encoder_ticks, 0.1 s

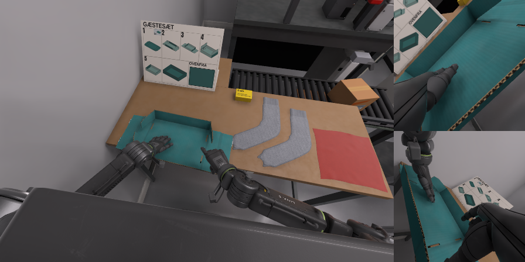R joints 13 38 -71 125 -22 -50 56, 346 1 887, 31 22 -93, 76 53 38, 61, tips 13 -10 103, 13 89 103, 5 37 63, -9 33 56, -18 33 50. L joints -12 35 -23 115 11 -59 27, 373 207 800, -9 2 -100, -98 15 9, 25, tips 47 -87 62, 22 -120 81, 4 -129 85, -15 -122 82, -34 -103 71. Torso joints 819. Base. Head 8 59. Camera 118 10 1474, 51 7 -86, 14 -99 0
2191,2479,1243,3474,1803,1478,2682,61,13,-10,103,13,89,103,5,37,63,-9,33,56,-18,33,50,1913,2443,1785,3355,2179,1372,2360,25,47,-87,62,22,-120,81,4,-129,85,-15,-122,82,-34,-103,71,819,0,0,2048,2142,2718

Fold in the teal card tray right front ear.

2157,2471,1233,3427,1745,1521,2714,60,13,-10,104,13,89,103,6,37,63,-9,33,56,-17,33,50,1922,2442,1780,3344,2192,1359,2355,10,47,-87,63,22,-120,81,5,-117,96,-14,-121,82,-34,-103,71,819,0,0,2048,2142,2718
